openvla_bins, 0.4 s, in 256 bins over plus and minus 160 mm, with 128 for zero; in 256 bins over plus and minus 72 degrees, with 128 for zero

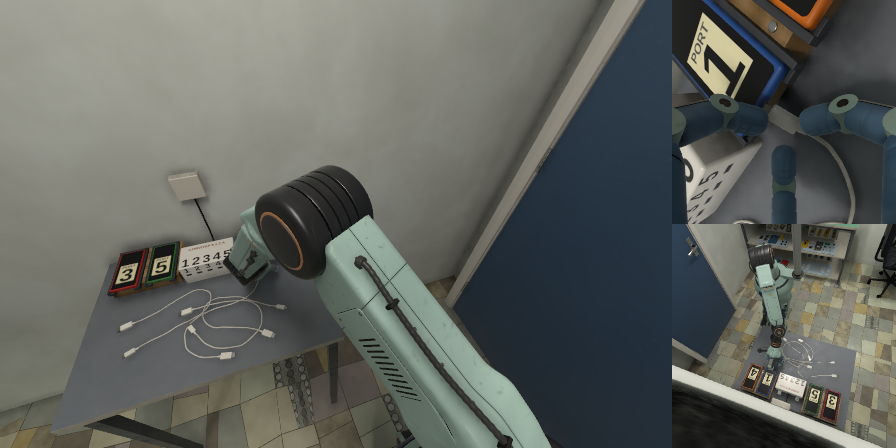R -248 122 827, -20 14 97, 25 97 -8, 25, tips 0 -20 132, 17 10 132, -18 10 132. Base. Camera 713, 0 -71 -70

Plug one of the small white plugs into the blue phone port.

130 135 122 141 125 132 44 128 128 128 128 128 128 129 128 128 128 128 128
